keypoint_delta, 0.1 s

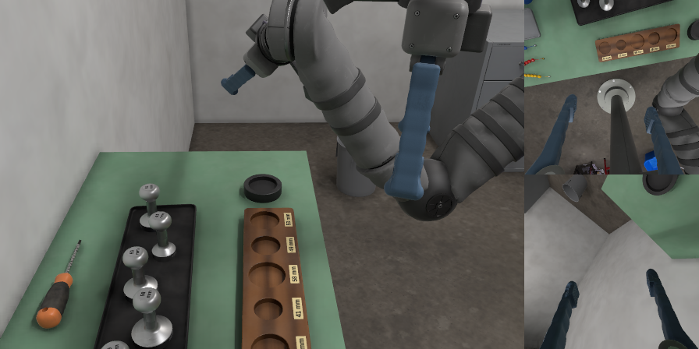R -10 284 848, -23 45 86, -65 58 -48, 124. L 157 251 447, 0 100 0, 32 0 95, 124. Camera 580, 0 53 85, 100 0 0

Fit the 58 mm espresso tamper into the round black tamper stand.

R504544453459454502479477505
